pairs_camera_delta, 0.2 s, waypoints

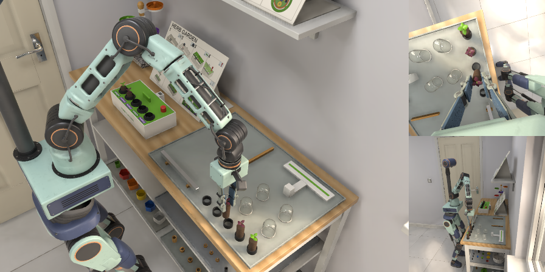R 70 206 1188, 0 74 67, -81 40 -44, 26. Base. Camera 1058, 0 -74 -67

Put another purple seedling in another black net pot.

position x=-25 y=-42 z=+15 rotation rx=-0.1 ry=-0.1 rz=+0.1 grip=-1 | base forward=+0 left=+0 turn_left=+0.0
